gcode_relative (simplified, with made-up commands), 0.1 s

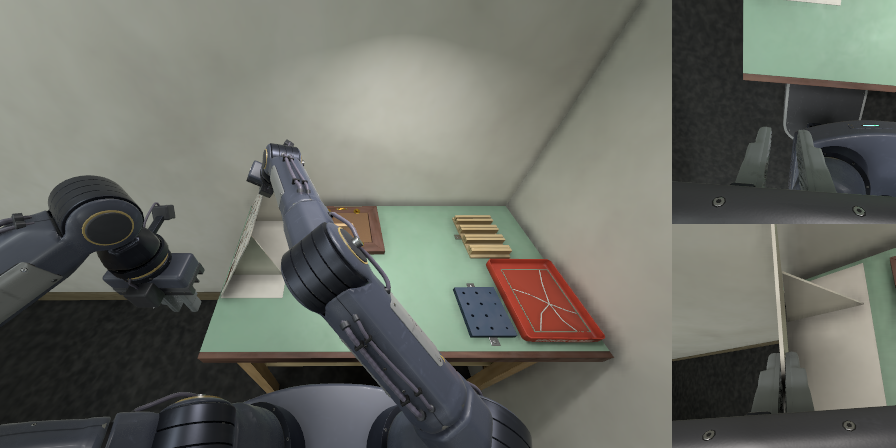R 643 216 1111, 50 43 -75, 0 -87 -50, 3. L 258 271 1157, 0 -1 -100, 0 -100 1, 22. Base. Head 0 46. Camera 53 3 1573, 70 0 -72, 0 -100 0

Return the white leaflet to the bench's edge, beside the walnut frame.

T1 G91 G1 X0.1 Y0.5 Z9.2 A0.0 B0.0 C0.0 S0.0
